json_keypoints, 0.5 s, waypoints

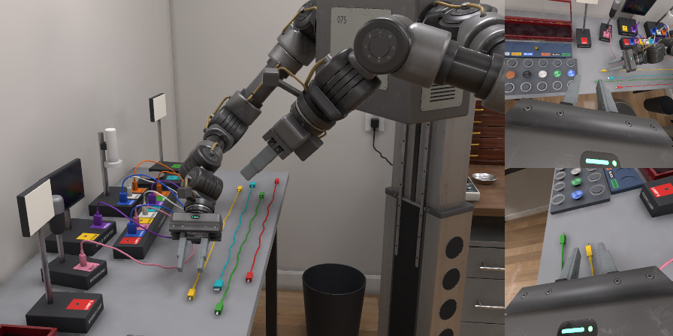R 565 17 59, 45 69 -57, 84 -54 0, 33. L 539 271 345, 46 -54 -71, -76 -65 0, 30. Base. Camera 934 1045 625, -43 -85 -31, -89 46 -2
{"right": {"points": [511.7, -65.4, 127.6, 543.1, 31.4, 58.9, 587.4, 2.7, 58.9]}, "left": {"points": [483.6, 335.3, 429.4, 519.8, 254.5, 344.7, 557.7, 286.8, 344.8]}, "base": [0.0, 0.0, 0.000]}

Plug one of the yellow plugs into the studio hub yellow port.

{"right": {"points": [520.7, -45.4, 88.0, 555.2, 49.0, 19.3, 589.8, 27.5, 19.3]}, "left": {"points": [483.6, 335.1, 429.5, 519.8, 254.3, 344.8, 557.7, 286.6, 344.8]}}
